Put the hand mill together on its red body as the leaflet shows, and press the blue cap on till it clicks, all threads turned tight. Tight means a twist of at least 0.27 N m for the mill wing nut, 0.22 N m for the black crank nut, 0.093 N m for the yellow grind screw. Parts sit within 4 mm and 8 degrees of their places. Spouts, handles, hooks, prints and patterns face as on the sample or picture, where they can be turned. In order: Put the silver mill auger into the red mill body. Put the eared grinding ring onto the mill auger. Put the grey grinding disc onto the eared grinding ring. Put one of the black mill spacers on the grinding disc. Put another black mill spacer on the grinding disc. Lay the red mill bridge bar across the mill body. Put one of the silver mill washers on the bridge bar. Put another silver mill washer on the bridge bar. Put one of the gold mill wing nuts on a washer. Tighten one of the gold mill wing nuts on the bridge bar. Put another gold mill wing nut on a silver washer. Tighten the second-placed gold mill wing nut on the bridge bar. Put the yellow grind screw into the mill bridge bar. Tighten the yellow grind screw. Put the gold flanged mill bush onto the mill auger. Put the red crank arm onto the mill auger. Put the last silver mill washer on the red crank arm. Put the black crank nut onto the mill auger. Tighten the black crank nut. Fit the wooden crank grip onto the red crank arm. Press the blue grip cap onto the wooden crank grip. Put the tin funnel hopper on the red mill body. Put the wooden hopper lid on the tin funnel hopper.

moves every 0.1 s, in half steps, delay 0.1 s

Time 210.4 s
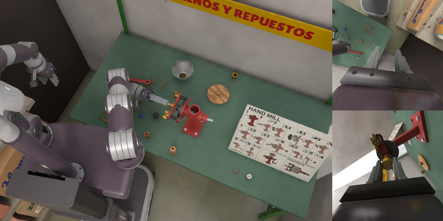C566 R490839408591499459519589540031e441776406 L365786410499600499402499517042e362682360

R499502498609500453500e499502504 Le500498500
R499502498609500453500
R500502500609500453500
R500502500609500453500
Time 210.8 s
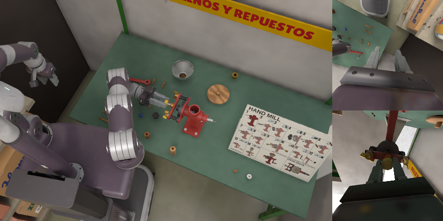C566 R490839408591500459540525588031e441775407 L365786410499600499402499517042e362682360

R500502500609500453500
R500502500607500454500
R500502500609500453500
R500502500609500453500
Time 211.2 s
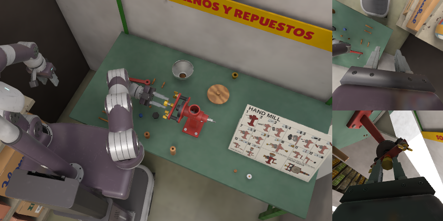C566 R490839408591499459533443575031e441776406 L365786410499600499402499517042e362682360

R502502499609500453500
R503500501607500454500
R503500501607500454500
R501500502609500453500
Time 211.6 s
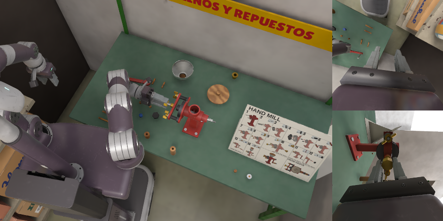C566 R490839408591499459504401511031e441776406 L365786410499600499402499517042e362682360

R501500502609500453500
R501500502609500453500
R503500501609500453500
R503500501609500453500e501500502 Le500498500
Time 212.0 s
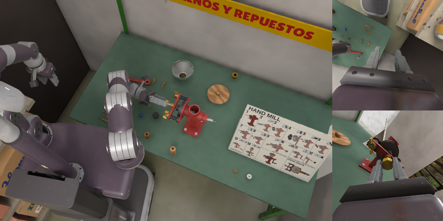C566 R490839408591499459472426439031e441777405 L365786410499600499402499517042e362682360

R502498499601500456500
R500498500564500471500
R500498500526500490500
hold
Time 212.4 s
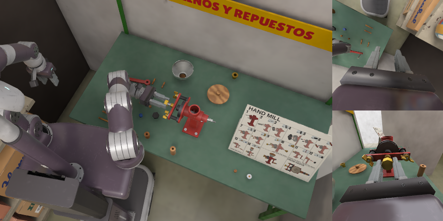C566 R491839408591499459459489409031e442777404 L365786410499600499402499517042e362682360

hold
R500498500456500520510
R500498500411500538500
R501500497391500547500
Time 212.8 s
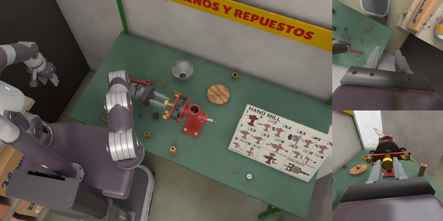C566 R491839408591499459460480411041e441777405 L365786410499600499402499517042e362682360

R501500497392500549500
R501498497393500548500
R501498497393500548500
R499500498391500547500
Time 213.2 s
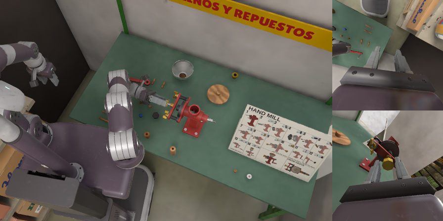C566 R491839408591500459479413455041e441776405 L365786410499600499402499517042e362682360

R499500498391500547500
R499498498393500548500
R501498497393500548500
R501498497393500548500
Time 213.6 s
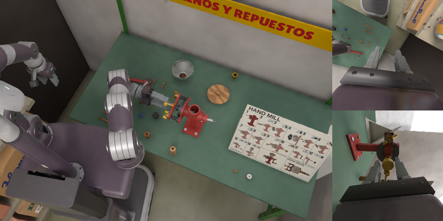C566 R491839408591499459513406531041e441776406 L365786410499600499402499517042e362682360

R501498497392500549500
R499498498392500549500
R500500500393498546500
R501500497393498546500
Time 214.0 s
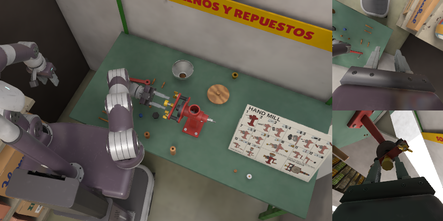C566 R491839408591500459539464585041e441776406 L365786410499600499402499517042e362682360

R501498497393500546500
R499498498392502549500
R499498498392500549500
R501498497393500546500
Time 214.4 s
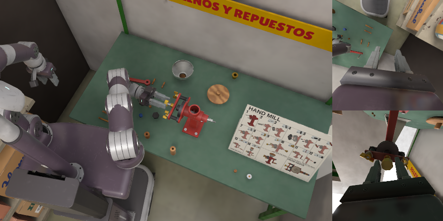C566 R491839408591500459537547581041e441776407 L365786410499600499402499517042e362682360

R501498497393500546500
R501500497391500547500
R500500500392500549500
R499498498393500546500
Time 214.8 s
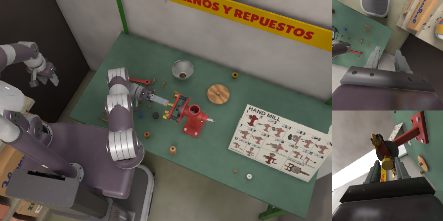C566 R491839408591499459510597520041e441776407 L365786410499600499402499517042e362682360

R501498497393500546500
R501498497391500547500
R501498497399500544460
R499500498436500529500
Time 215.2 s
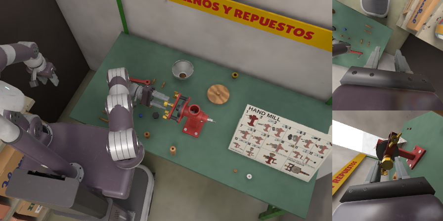C566 R491839408591499459476581446041e441775407 L365786410499600499402499517042e362682360

hold
hold
R499498498508500498500
R499498498545500482500
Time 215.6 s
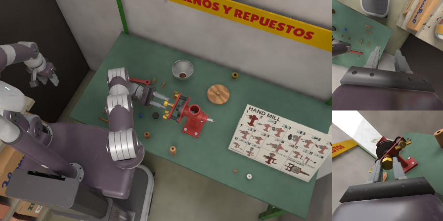C566 R491839408591499459467559426031e441776407 L365786410499600499402499517042e362682360

R499500498583500464500
R499500498603500455500
R499500498609500453500
R501500497609500453500
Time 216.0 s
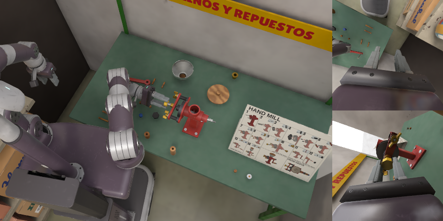C566 R491839408591499459484592464031e441776407 L365786410499600499402499517042e362682360

R499500498609500453500
R499500498607500454500
R499500498607500454500
R499500498609500453500
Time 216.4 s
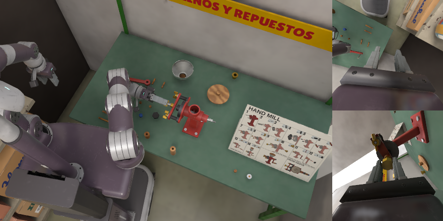C566 R491839408591499459519590540031e441776407 L365786410499600499402499517042e362682360

R499502498609500453500e499500504 Le500498500
R501502497609500453500
R502502499609500453500
R502502499609500453500
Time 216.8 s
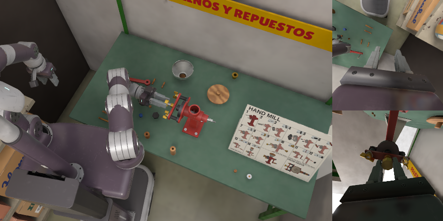C566 R491839408591499459540526588031e441775407 L365786410499600499402499517042e362681360

R502502499607500454500
R502502499607500454500
R502502499609500453500
R502502499609500453500
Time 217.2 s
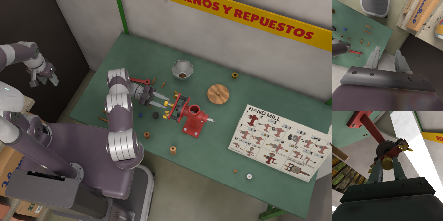C566 R491839408591499459534445576031e441776406 L365786410499600499402499517042e362681360

R502502499609500453500
R503500501609500453500
R503500501609500453500
R503500501609500453500
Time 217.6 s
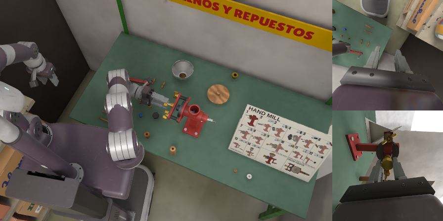C566 R491839407591499459505401511031e441776406 L365786410499600499402499517042e362681360

R503500501609500453500
R503500501609500453500
R503500501609500453500
R502500499607500454500
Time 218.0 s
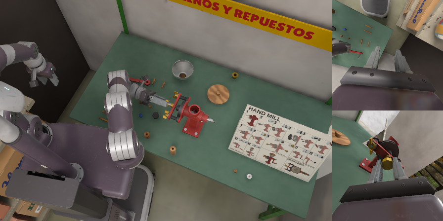C566 R491839407591500459472426439031e442776405 L365786410499600499402499517042e362681360

R502498499601500456500
R502498499564500471500
R502498499526500490500
Re499498509 Le499506496
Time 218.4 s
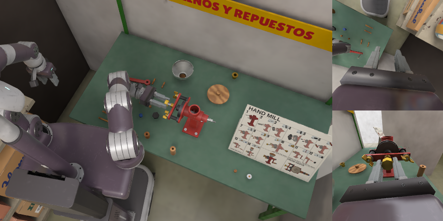C566 R491839408591499459459488409031e442777404 L365786410499600499402499517042e362681360

R500498500500500500500
hold
hold
R502498499456500520510
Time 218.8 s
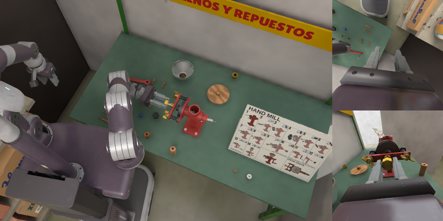C566 R491839408591500459459491409031e442777404 L365786410499600499402499517042e362682360

R502498499411500538500
R502498499389500547500
R501500497390500549500
R499500498392500549500
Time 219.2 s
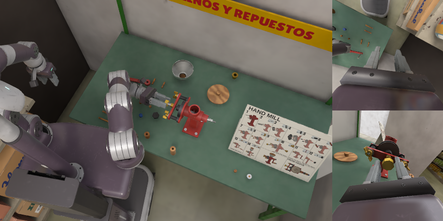C566 R491839408591499459467440427041e442777405 L365786410499600499402499517042e362682360

R499498498390500549500
R499498498389500547500
R501500497391500547500
R501500497392500549500
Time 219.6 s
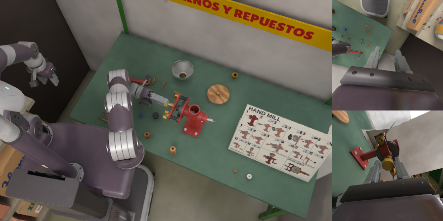C566 R491839408591499459497400496041e442776406 L365786410499600499402499517042e362682360

R501498497392500549500
R499498498392500549500
R499498498390500549500
R501498497390500549500
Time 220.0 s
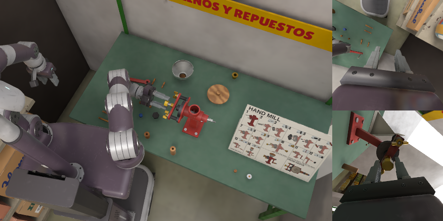C566 R491839408591499459530431566041e442776406 L365786410499600499402499517042e362682360

R501500497392500549500
R501500497391500547500
R499498498391500547500
R499498498392500549500
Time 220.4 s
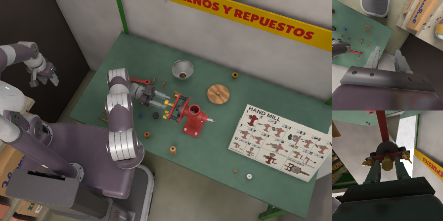C566 R491839408591499459541511590041e442776406 L365786410499600499402499517042e362682360

R499498498392500549500
R501498497390500549500
R501498497389500547500
R501500497391500547500
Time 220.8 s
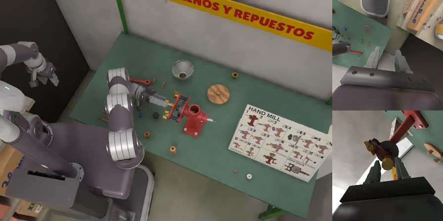C566 R491839408591500459523583550041e441775407 L365786410499600499402499517042e362682360

R501500497399500544460
R499498498434500529500
hold
hold
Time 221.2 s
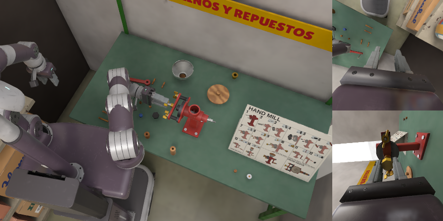C566 R491839408591499459494599486031e441775407 L365786410499600499402499517042e362682360

R499500498508500498500
R499500498543500482500
R499500498582500466500
R499500498600500458500
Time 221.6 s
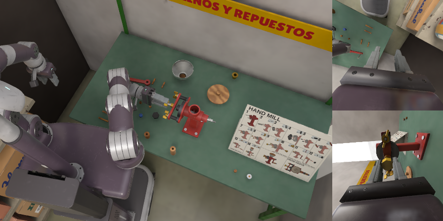C566 R491839408591499459499600495031e441775407 L365786410499600499402499517042e362682360

R499500498603500455500
R499500498605500455500
R499500498605500455500
R500500500603500455500
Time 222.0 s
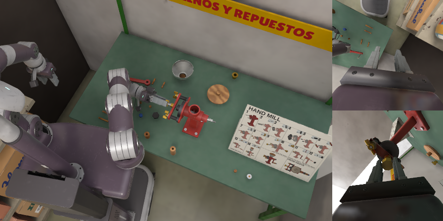C566 R491839408591499459528574562031e442776407 L365786410499600499402499517042e362682360

R500502500603500455500
R500502500605500455500e499500504 Le500498500
R500502500605500455500
R500502500603500455500
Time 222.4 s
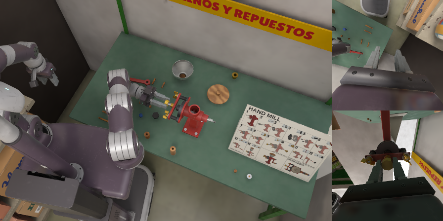C566 R491839407591499459541502591031e442776407 L365786410499600499402499517042e362682360

R500502500603500455500
R500502500605500455500
R500502500605500455500
R500500500605500455500
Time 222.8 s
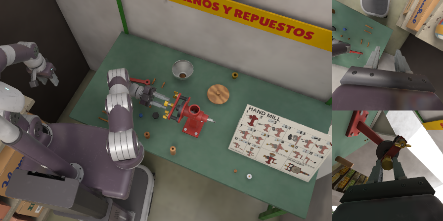C566 R491839407591500459529429564031e442775406 L365786410499600499402499517042e362682360

R500500500600500456500
R500500500577500465500
R501500502552500478500
R501500502539500484500
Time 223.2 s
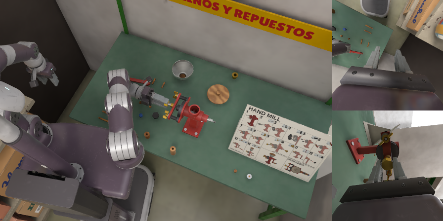C566 R491839407591500459502400505031e442776406 L365786410499600499402499517042e362682360

R501500502537500484500
R501500502535500485500
R501500502535500485500
R501500502535500485500
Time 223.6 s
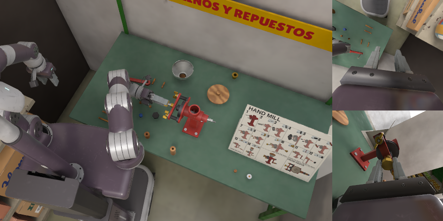C566 R491839407591500459490403479031e442776406 L365786410499600499402499517042e362682360

R501500502537500484500
R501500502537500484500
R501500502537500484500
R501500502535500485500
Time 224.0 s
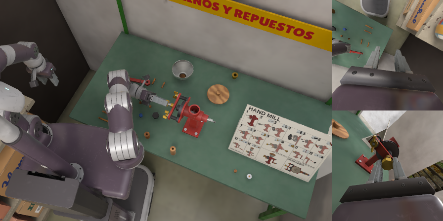C566 R491839407591500459480412456031e442776405 L365786410499600499402499517042e362682360

R500500500537500484500
R499500498493500504500
hold
hold
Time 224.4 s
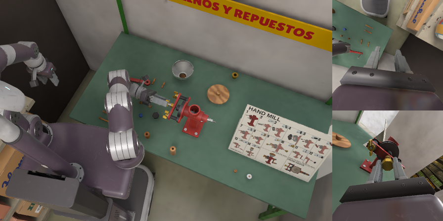C566 R491839408591499459476419447031e442776405 L365786410499600499402499517042e362682360

hold
hold
R499500498508500498500
R499500498513500496500
R499500498517500495500
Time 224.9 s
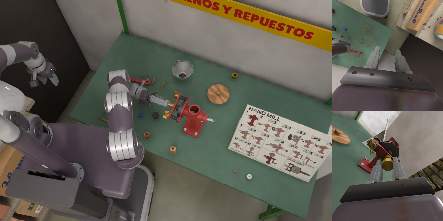C566 R491839408591499459477417449031e442776405 L365786410499600499402499517042e362682360

R499500498517500493500
hold
hold
hold
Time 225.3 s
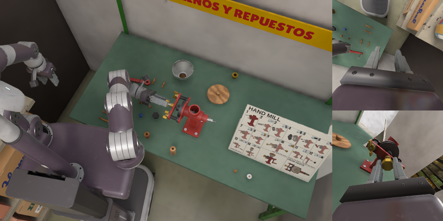C566 R491839408591499459474422443031e442776405 L365786410499600499402499517042e362682360

R499500498510500497500
R499500498517500495500
R499500498522500491500
R499500498524500490500
hold
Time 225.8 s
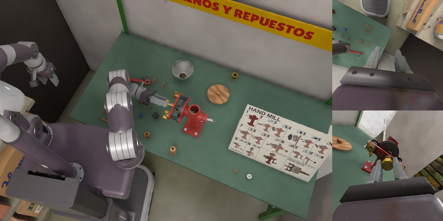C566 R491839407591499459471427437031e442776405 L365786410499600499402499517042e362682360

hold
hold
R499500498508500498513
hold
hold
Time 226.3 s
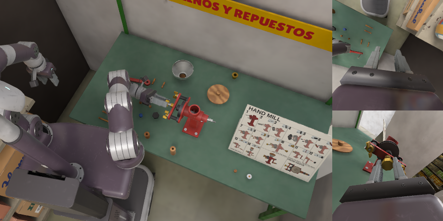C566 R491839407591500459471430435032e442776405 L365786410499600499402499517042e362682360

hold
R489498504504500499496
R466498513
R457494522503498503500
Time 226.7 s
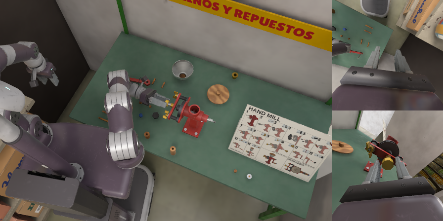C566 R490839408591500459470432433040e441776405 L365786410499600499402499517042e362682360

R462486526507498508500
R486470523511504515500
R517452516513514523500
R546438498516524531500
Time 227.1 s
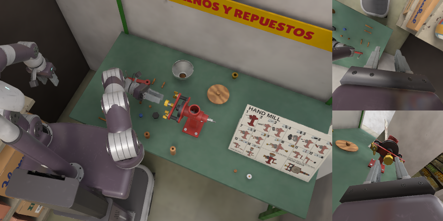C566 R483836413591507459474434430040e437772405 L365786410499600499402499517042e362682360

R563430480517532534500
R569430460517536534500
R568432441519538534500
R561432427521538533500
